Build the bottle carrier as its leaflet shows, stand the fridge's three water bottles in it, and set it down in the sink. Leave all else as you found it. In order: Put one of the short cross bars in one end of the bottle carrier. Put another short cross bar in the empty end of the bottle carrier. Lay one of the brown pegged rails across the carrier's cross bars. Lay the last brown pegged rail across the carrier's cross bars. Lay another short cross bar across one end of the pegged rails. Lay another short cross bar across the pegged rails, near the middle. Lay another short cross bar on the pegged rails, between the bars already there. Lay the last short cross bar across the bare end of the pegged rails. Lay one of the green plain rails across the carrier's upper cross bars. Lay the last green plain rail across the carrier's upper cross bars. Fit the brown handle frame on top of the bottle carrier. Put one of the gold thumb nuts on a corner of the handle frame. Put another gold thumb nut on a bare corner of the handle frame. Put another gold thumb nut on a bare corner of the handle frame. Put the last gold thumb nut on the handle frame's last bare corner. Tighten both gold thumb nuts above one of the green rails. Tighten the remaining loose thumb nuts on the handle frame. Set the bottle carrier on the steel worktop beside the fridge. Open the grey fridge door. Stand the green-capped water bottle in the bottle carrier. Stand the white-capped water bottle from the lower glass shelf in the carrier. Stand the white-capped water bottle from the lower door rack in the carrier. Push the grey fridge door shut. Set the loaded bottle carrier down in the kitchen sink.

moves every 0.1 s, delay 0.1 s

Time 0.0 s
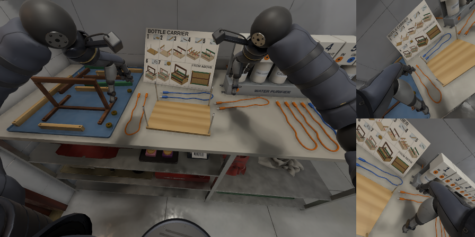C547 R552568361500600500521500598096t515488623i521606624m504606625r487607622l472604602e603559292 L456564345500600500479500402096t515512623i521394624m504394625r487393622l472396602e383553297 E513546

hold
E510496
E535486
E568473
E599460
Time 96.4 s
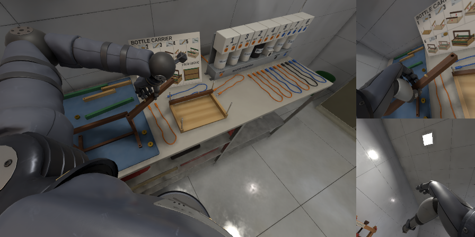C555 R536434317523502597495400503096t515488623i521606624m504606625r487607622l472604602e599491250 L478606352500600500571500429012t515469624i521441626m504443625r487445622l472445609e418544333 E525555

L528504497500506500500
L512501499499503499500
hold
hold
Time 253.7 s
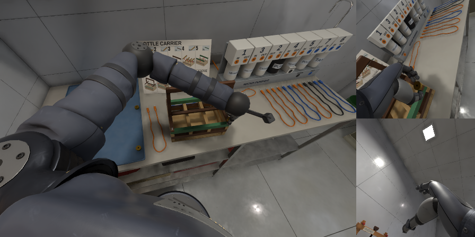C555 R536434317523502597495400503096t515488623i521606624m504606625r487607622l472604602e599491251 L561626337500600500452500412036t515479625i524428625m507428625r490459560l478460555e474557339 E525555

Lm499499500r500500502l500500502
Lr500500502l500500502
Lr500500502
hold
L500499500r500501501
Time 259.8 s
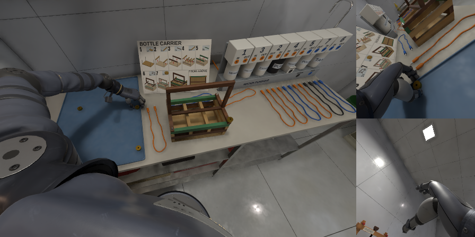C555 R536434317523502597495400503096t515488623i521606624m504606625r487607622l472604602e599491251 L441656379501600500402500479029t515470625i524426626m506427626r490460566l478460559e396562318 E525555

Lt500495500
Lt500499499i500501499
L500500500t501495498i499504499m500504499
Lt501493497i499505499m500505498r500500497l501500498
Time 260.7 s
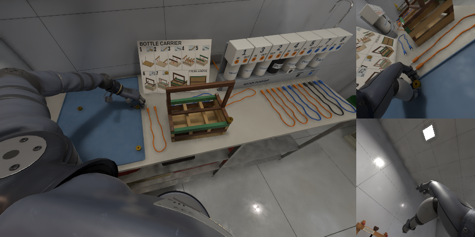C555 R536434317523502597495400503096t515488623i521606624m504606625r487607622l472604602e599491251 L441656379500600499402500479024t515467624i524427625m506428625r490460561l479460555e396562318 E525555

Lt500494499l500499498
Lr500499498l500499498
Lr500499498
Li500504500m500504499l500499499
Lr500499499
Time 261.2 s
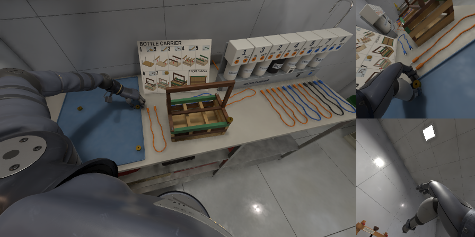C555 R536434317523502597495400503096t515488623i521606624m504606625r487607622l472604602e599491251 L441656379500600499402500479024t515467624i524427625m506428625r490459558l478459553e396562318 E525555

L500497500r500498499
L501489500
L507480500500501500500
L523471500500503500500t501493498
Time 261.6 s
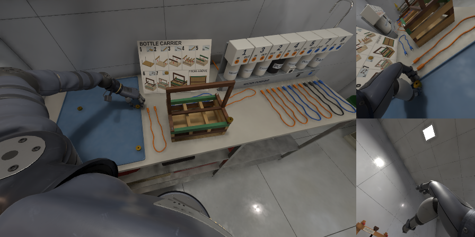C555 R536434317523502597495400503096t515488623i521606624m504606625r487607622l472604602e599491251 L441654379500600499402500479020t515465624i524430625m506431624r490457557l478459552e395561317 E525555

L540467500500506500500i500501499m500501500
L551468501500507500500i500501500m500501500
L556472501500507500500e518490518
L557474500500507500500t499503502i500502501m500503501r500503509l501502507e522490520
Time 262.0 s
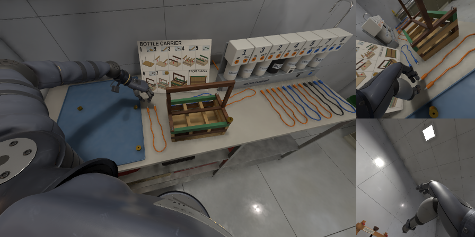C555 R536434317523502597495400503096t515488623i521606624m504606625r487607622l472604602e599491251 L458641380500600500401500488013t516460622i523432625m506432624r490457557l478458552e397557319 E525555

L556474500500508500500i500504500e524490519
L557475500500508500500t500501502i500505500m500504501r500501507e528490520
L558476500500508500500t500497500i500505500m500505500e534492523
L559479500500508500500t500496500i500504500m500505500e536493521
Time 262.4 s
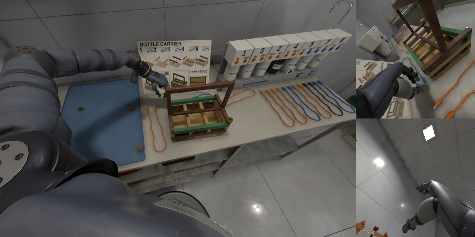C555 R536435317523502597495400503096t515488623i521606624m504606625r487607622l472604602e599491251 L483631380500600500400500499011t515462625i524436625m506436625r490460566l479461559e407554328 E525555

L560481501500508500500t500495500i500505500m500505500e540494520
L561483501500508499500t500497500i500505500m500505500e544496519
L561485500500508499500i500505500m500505500e547498517
L561488500501508500500i500505500m500505500e551499514
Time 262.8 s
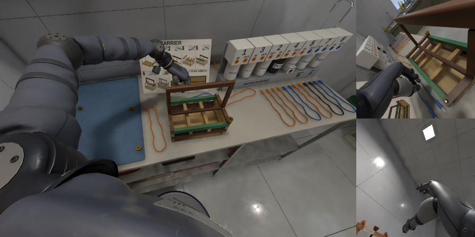C555 R536434317523502597495400503096t515488623i521606624m504606625r487607622l472604602e599491251 L508622380500600499401501511000t515457625i524442625m506443625r490460566l479460559e425550337 E525555

L561491500501508500500i500505500m500505500e555500512
L562492500500508500500i500505500m500505500
L562493500500508500500t500496499i500502499m500502499r500500499
L560494500500508500500t501491497i499503498m500503498r500500497l500500497
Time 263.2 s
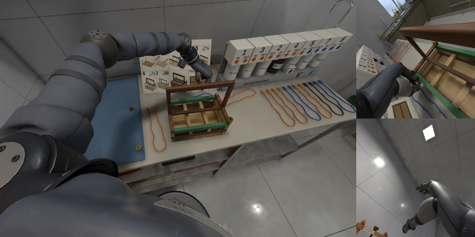C555 R536434317523502597495400503096t515488623i521606624m504606625r487607622l472604602e599491251 L534618381500600499403500523000t515458625i524447626m506448626r490460566l479460559e448551342 E525555

L552496500501507499500t500494498i499501499m500501498
L534504499501504499500m500502499r500500497
L516510500r500500497l500499498
L504508501500501500500r500499498
